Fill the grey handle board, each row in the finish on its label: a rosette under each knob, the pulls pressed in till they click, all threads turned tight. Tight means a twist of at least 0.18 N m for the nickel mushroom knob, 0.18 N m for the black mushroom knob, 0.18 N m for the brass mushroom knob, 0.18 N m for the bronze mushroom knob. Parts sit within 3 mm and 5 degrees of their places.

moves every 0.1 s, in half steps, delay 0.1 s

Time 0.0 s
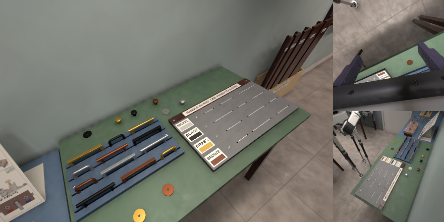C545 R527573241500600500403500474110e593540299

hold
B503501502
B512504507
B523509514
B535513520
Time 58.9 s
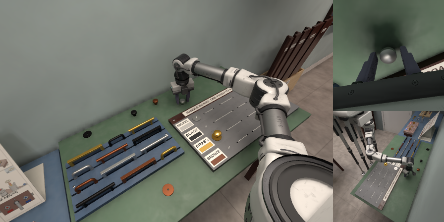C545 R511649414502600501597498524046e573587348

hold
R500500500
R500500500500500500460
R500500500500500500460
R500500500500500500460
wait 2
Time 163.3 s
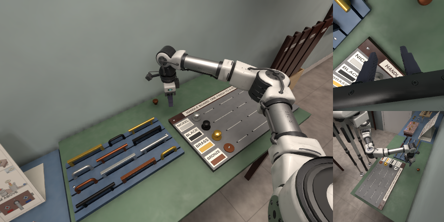C545 R493631398501600500488500599046e572581350

R425512578503456499500
R431526570504456500500
R441538560504458502500
R466544539502466501500
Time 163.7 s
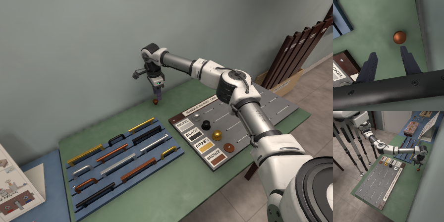C545 R477635413501600500457500590046e546580352

R488540519503476499500
R501526507503488499500
R501508503502496501500
hold
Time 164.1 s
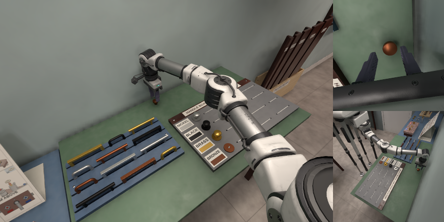C545 R474641417501600501444500583046e536583351

hold
R499512502
R497522505
R497530505
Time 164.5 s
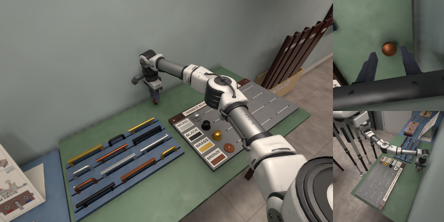C545 R474643418501600501444499583046e536584351

R499534502
R502528501
R502516501
R500508500
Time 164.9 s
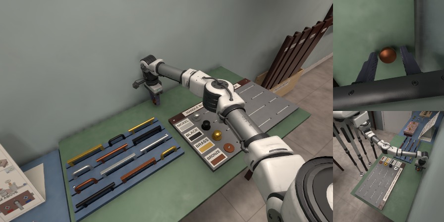C545 R474649418501600502444499583046e535587351

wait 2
R500500500500500500460
R500500500500500500460
R500500500500500500460
hold
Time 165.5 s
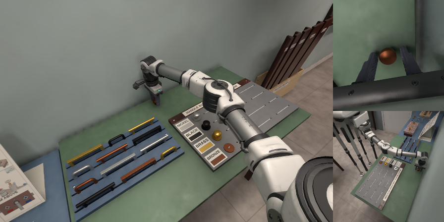C545 R474650418501600502444499583046e535587351

R500500500500500500466
hold
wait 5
R500480500
R504458497500498500500
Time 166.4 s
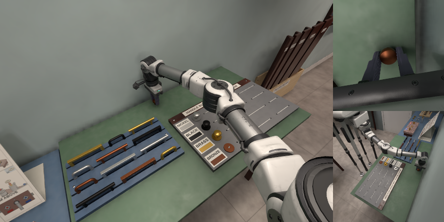C545 R474650418501600502444499583030e535587351

R514432487500490500500
R527418474500478500500
R548428455500464500500
R566450435498454499500
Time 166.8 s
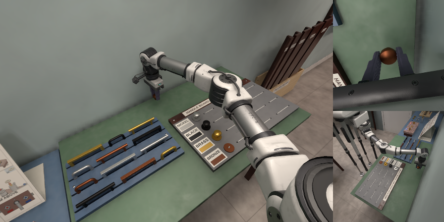C545 R476637415501600502437499578030e542581352

R578474426498450499500e624498496
R581490420498450499500e619510488
R581498420498450499500
R581500420498450499500
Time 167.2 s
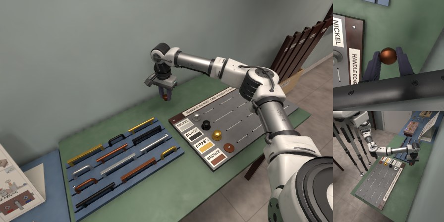C545 R492630400501600502414499551030e568580351

R581500420497448501500
R581500420497448501500
R581500420498448499500
R579502419498450499500
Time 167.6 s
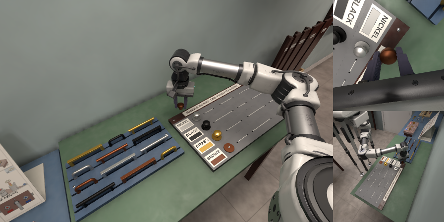C545 R509630383500600501401500516030e590581344

R579502419498450499500
R581502420498448499500
R581500420498448499500
R580500422498450499500
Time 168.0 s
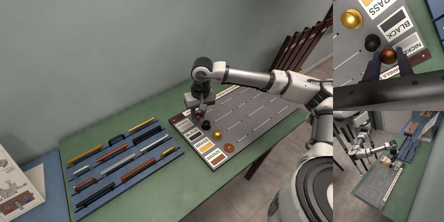C545 R526630365500600501402500478030e609582332

R580504422498450499500e573522421
R578508421497448501500e572524411
R572520427497448501500e561528410
R562532438498450499500
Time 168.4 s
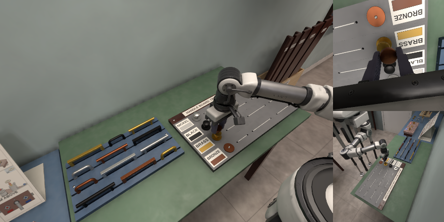C545 R542631348500600500418500443030e626586314

R538540462498460499500
R515536485500472500500
R502522496500484500500
hold
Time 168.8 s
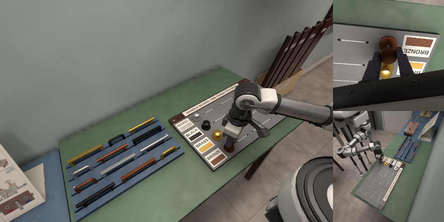C545 R551639339500600499438500421030e633591301

hold
hold
R502502501
R504506500
R503510499
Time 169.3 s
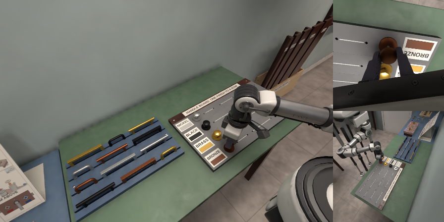C545 R551640339500600499440500420030e633592301

R501510498
R500510500
R500508500
R500500500
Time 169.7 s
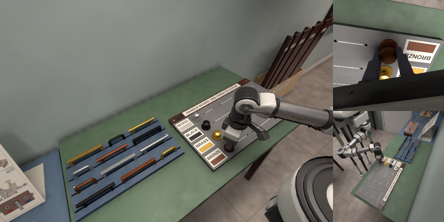C545 R552642338500600499440499420030e633593300

hold
hold
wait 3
R500498500
R500492500
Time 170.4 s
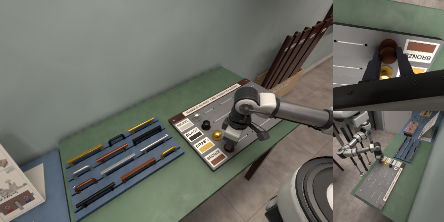C545 R552642338500600499440499420030e633593300

R500486500
hold
R500500500
hold
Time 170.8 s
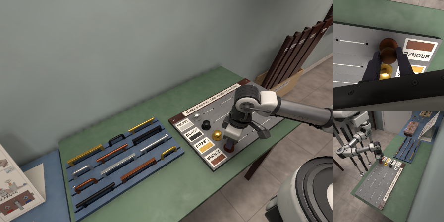C545 R552640338500600499440500420030e633592300

hold
hold
R500498500494500503500
R498494499489500508500
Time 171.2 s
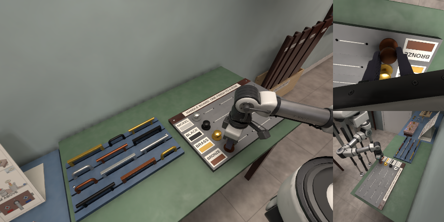C545 R552640338500600499440499420030e633592300

hold
hold
hold
R501502498499500502500
R501506498497500501500
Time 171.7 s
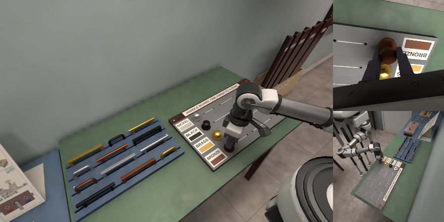C545 R551640338496600495440494420030e633593300

R501508498
R500510500
R500510500
R500508500
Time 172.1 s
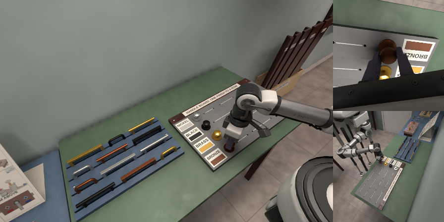C545 R552641338496600493440492420030e633594299

R500506500
R500506500
hold
hold
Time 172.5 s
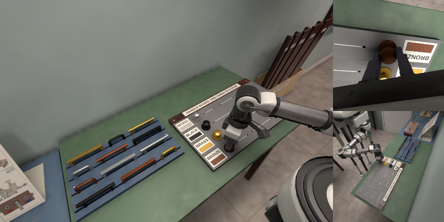C545 R552643338496600494440493420030e633595299

R500500500500500500510
hold
hold
hold
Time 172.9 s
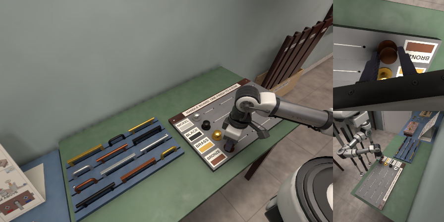C545 R552643338496600494440493420040e633594299

hold
R502502501506500497500
R502502501513500493460
hold
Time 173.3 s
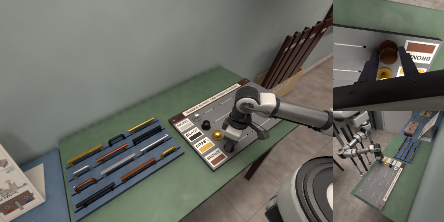C545 R552643338498600497440496420040e633594299

hold
R500500500
hold
hold
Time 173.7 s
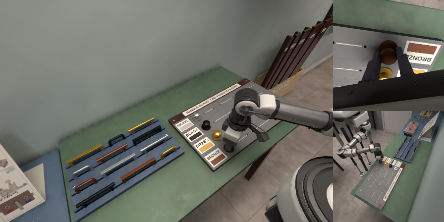C545 R552643338499600499440499420030e633593299

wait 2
R502500501501546498500
R502500501499592497504e499508502
R502500501498608499500
R502500501498608499500
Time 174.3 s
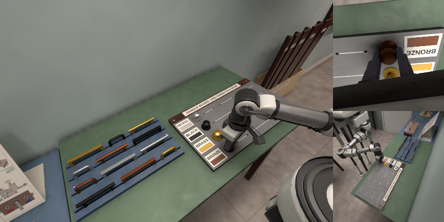C545 R552643338499600499417499444030e633594299

R502500501499610497500e504480502
R502500501498610499500e504468500
R502500501498610499500
R502500501499610497500e499502502
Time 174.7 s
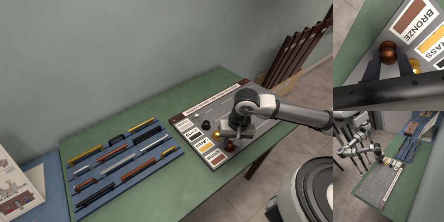C545 R552643338499600499402499522030e634592299

R502500501499612497500
R502500501499612497500
R503500499497610496500e498508504
R503500499496610498500
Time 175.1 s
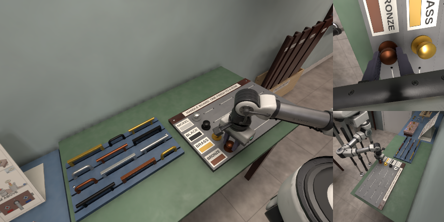C545 R552643338499600500450500587030e634592299

R503500499496610498500
R503500499496610498500e499508502
R503500499496610498500
R503500499496610498500
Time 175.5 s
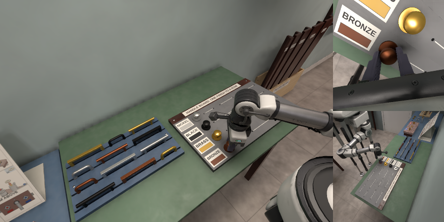C545 R552643338499600500530500595031e633594299

R503500499498610499500e502474501
R503500499498610499500
R503500499498610499500
R503500499498610499500
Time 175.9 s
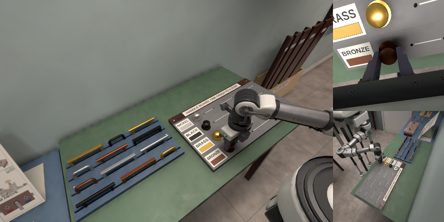C545 R552643338500600500590500543030e633592299

R503500499498610499500
R503500499498610499500
R503500499498610499500
R503500499498610499500e497512501
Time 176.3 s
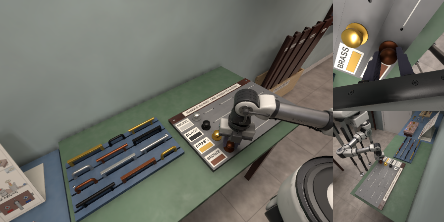C545 R552643338500600500593500463030e633592299

R503500499498610499500
R501500498498610499500
R503500499498610499500e498512499
R503500499498596499510
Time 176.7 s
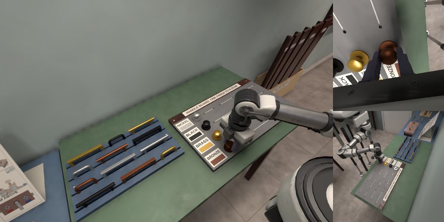C545 R552643338499600500536500407030e633594299

R503500499498518499506
R501500498498436499500
R501500498498396499500
R500500500498386499500e503490504
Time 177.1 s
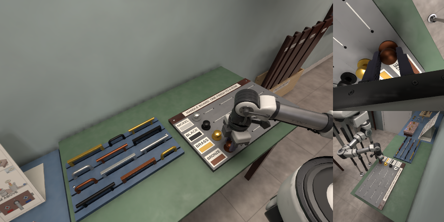C545 R552643338499600500520500402031e633595299

R500500500500386500500
R500500500500388500500
R500500500502390501500
R500500500501390503500e502496496
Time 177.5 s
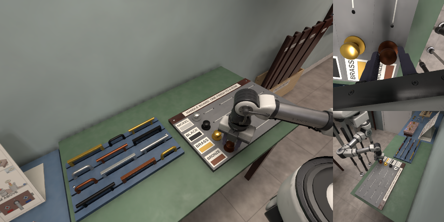C545 R552643338500600499586499450036e633592300

R500498500500388500500
R500498500500388500500
R500500500502388501500
R500502500501388503500e502498496
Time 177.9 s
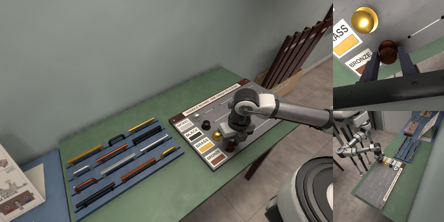C545 R552643338500600499595500530036e633590300

R500500500501388503500
R500500500500390500500
R500500500500390500500
R500500500502388501500e497498501
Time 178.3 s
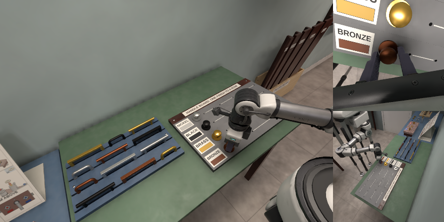C545 R552643338500600499542501591036e634589300

R500500500502388501500
R500500500502388501500
R500500500499390502500
R500500500499390502500e500496500
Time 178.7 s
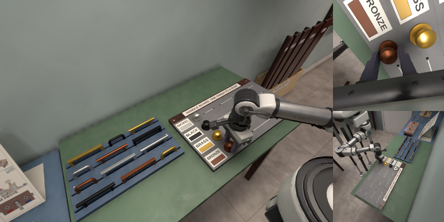C545 R552643338500600500460500592036e634587300

R500500500502388501500
R500500500502388501500
R500500500500388500500e498496504
R500500500500388500500
